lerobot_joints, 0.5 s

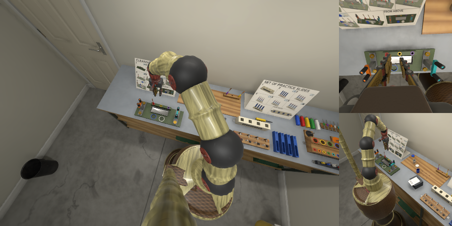R joints -45 30 29 76 1 46 42, 491 463 214, -2 0 -100, 4 -100 0, 26. Torso joints 410. Base. Camera 32 217 1016, 37 12 -92, 31 -95 0
{"j1.pos": -44.7, "j2.pos": 29.8, "j3.pos": 29.0, "j4.pos": 75.7, "j5.pos": 1.1, "j6.pos": 45.7, "j7.pos": 41.6, "grip.pos": 19, "t1.pos": 410.3, "forward.pos": 0.0, "left.pos": 0.0, "turn_left.pos": 0.0}

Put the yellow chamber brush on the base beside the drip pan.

{"j1.pos": -31.9, "j2.pos": 24.5, "j3.pos": 31.2, "j4.pos": 81.6, "j5.pos": 0.2, "j6.pos": 43.2, "j7.pos": 29.5, "grip.pos": 28, "t1.pos": 410.2, "forward.pos": 0.0, "left.pos": -0.1, "turn_left.pos": 0.0}
